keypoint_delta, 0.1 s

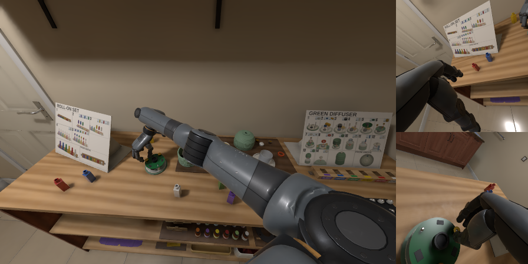R -271 535 469, 0 100 0, -80 0 -60, 19, tips 17 29 123, 25 65 125, 6 64 124, -13 40 67. L -547 320 72, -1 100 -1, 43 -1 -90, 96, tips 17 13 122, 29 -106 123, 6 -107 125, -18 -107 121. Base. Head -25 38. Camera 612, 0 62 79, 100 0 0

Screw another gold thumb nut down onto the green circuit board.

R501503501505500500495500499t500500500i500500500m500500500r500500500 L501500500 B500500500 E501500
